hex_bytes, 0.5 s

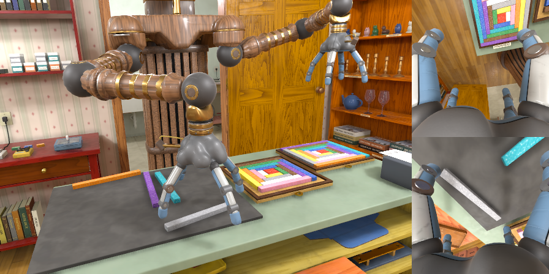R -21 362 681, 0 100 1, 86 0 51, 195, tips 0 -114 176, 140 0 161, 0 114 177, -140 0 161. L 533 121 1233, 0 100 0, -59 0 -81, 195, tips 0 110 179, 110 0 179, 0 -110 179, -110 0 179. Camera 418, -1 27 96, 100 4 0

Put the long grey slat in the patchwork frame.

7C079282C7F87FB7DE0008008008008008008008008008008008008008007FF800800800800000800800800800800800800800800800800800
